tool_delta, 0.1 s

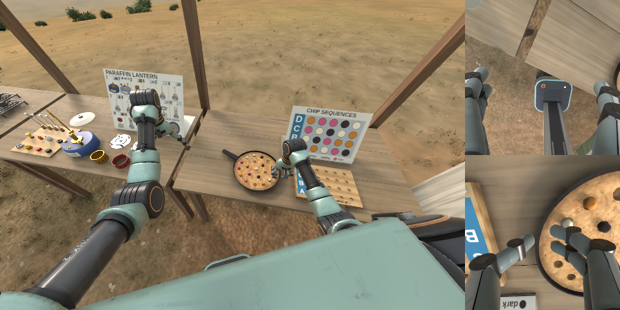R 250 714 409, 0 100 0, -98 0 18, 19, tips 0 -19 146, 12 17 146, -12 18 147. L -282 526 447, 0 100 0, 97 0 24, 126, tips 0 75 145, 12 -74 147, -12 -74 147. Base. Camera 793, 0 79 61, 100 0 0

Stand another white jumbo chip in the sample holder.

R502532504500500500499t500500500i500500500m500500500 L500500500 B500500500
